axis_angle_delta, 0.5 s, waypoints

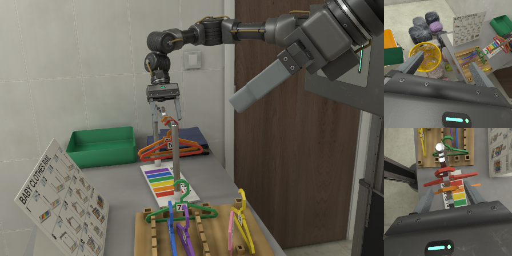R 559 -342 1127, -3 54 -84, 100 5 0, 74. L 592 451 1379, 59 -49 -64, -64 -77 0, 110. Base. Camera 784 865 1472, -24 -92 -30, -97 26 -3

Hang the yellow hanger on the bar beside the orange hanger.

right position: 0.0 -1.7 3.4; rotation: -0.08 0.00 -1.00 6.4
left position: 0.0 0.0 0.0
base: 0.0 0.0 0.0
